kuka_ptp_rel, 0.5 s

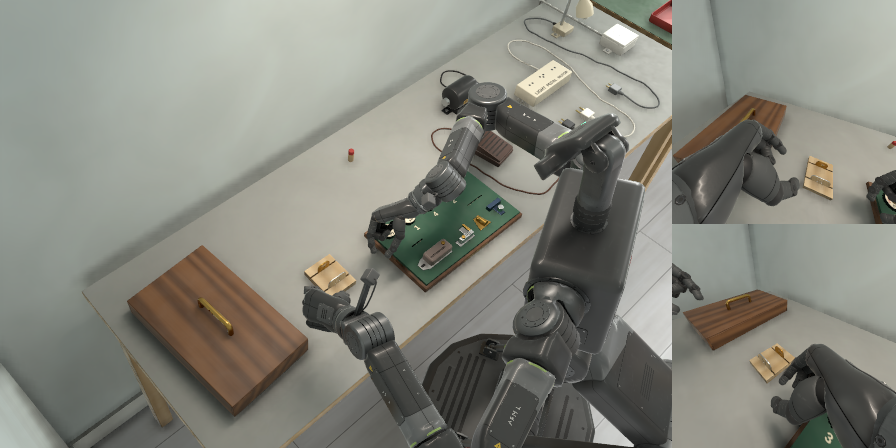R joints 87 32 -85 125 42 -64 106, 439 54 92, -6 57 -82, 100 9 -1, 10, tips 15 28 124, 15 62 125, 7 43 74, -10 40 66, -21 39 59. L joints 60 86 -44 123 85 -43 67, 479 263 183, 15 -69 -71, -98 -21 0, 24, tips 16 -20 124, 15 -74 125, 6 -43 74, -10 -40 66, -22 -39 60. Torso joints 190. Base. Camera 191 958 1406, 23 -56 -80, -91 -41 3

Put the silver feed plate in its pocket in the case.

R: PTP_REL {A1 -1.08, A2 -12.81, A3 0.06, A4 -7.61, A5 -8.79, A6 -17.55, A7 16.60}
R: GRIP(8.4)
R: SET_thumb({thumb_x 0.2, thumb_y 1.2, thumb_z 0.6})
R: SET_index({index_x 0.1, index_y 2.3, index_z 0.0})
R: SET_middle({middle_x -1.0, middle_y -0.1, middle_z 0.5})
R: SET_ring({ring_x 0.0, ring_y 0.0, ring_z 1.0})
R: SET_little({little_x 0.5, little_y 0.0, little_z 0.8})
L: PTP_REL {A1 -0.18, A2 -0.06, A3 -0.16, A4 0.04, A5 -0.30, A6 0.15, A7 0.14}
SET_torso({t1 1.4})
